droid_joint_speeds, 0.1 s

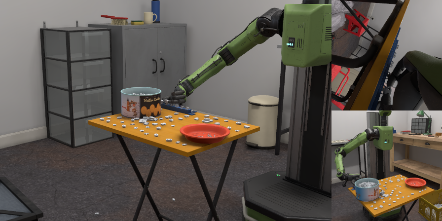R joints -26 59 85 48 -34, 456 -408 33, 100 -2 -7, 3 100 7, 9, tips 17 30 107, 18 63 108, 7 45 63, -10 43 56. Torso joints 449. Base. Camera 1578 1028 444, -60 -76 -24, -79 61 1

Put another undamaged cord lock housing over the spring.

[0.00, 0.00, 0.00, 0.00, 0.00, 0.93, -0.008, -0.010, 0.000, -0.010, 0.020, 0.000, 0.000, 0.000, 0.000, 0.000, 0.000, 0.000, 0.000, 0.000, 0.000, 0.00]
